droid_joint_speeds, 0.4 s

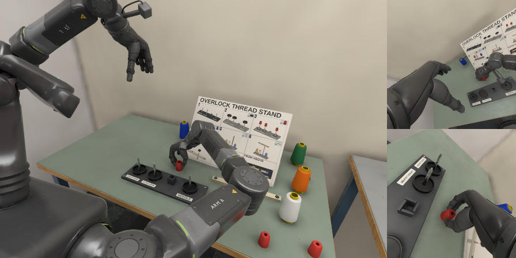R joints 96 31 -78 75 102 -64 -37, 623 -84 769, 0 0 -100, 26 97 0, 21, tips 15 27 124, 24 63 125, 6 63 125, -10 40 61, -21 39 55. L joints 151 8 -81 65 -86 102 -122, 517 -6 1180, 0 0 -100, -100 0 0, 96, tips 15 12 123, 21 -106 124, 4 -106 125, -13 -107 122, -28 -104 102. Torso joints 124. Base. Camera -48 -371 1333, 84 28 -47, 32 -95 1

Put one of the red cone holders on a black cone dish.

[0.05, -0.01, 0.01, 0.04, -0.01, -0.03, 0.07, 0.93, 0.002, 0.014, -0.005, -0.001, -0.006, -0.001, -0.001, -0.006, -0.001, 0.000, 0.002, -0.007, -0.002, 0.003, -0.007, 0.00, 0.00, 0.00, 0.00, 0.00, 0.00, 0.00, 0.00, 0.000, 0.000, 0.000, 0.000, 0.000, 0.000, 0.000, 0.000, 0.000, 0.000, 0.000, 0.000, 0.000, 0.000, 0.000, 0.000, 0.000, 0.000, 0.000]
